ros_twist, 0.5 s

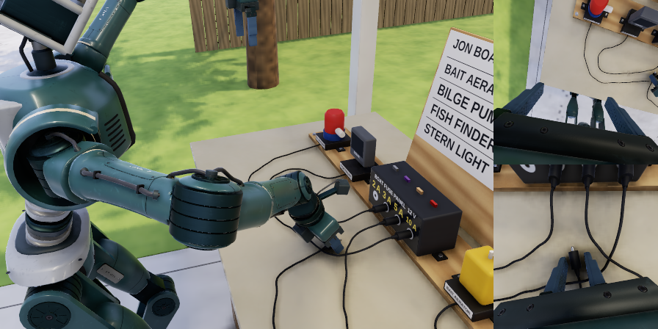R 534 -255 857, 48 13 -87, 24 -97 -1, 31. L 501 208 1212, 0 0 -100, 0 -100 0, 110. Base. Camera 186 -929 1496, 21 84 -50, 96 -28 -7

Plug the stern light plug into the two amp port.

right_twist: {linear: {x: 0.002, y: 0.001, z: -0.006}, angular: {x: 0.00, y: 0.00, z: 0.00}}
right_gripper: {position: 0.000}
left_twist: {linear: {x: 0.000, y: 0.000, z: 0.000}, angular: {x: 0.00, y: 0.00, z: 0.00}}
left_gripper: {position: 0.110}
cmd_vel: {linear: {x: 0.000, y: 0.000}, angular: {z: 0.000}}
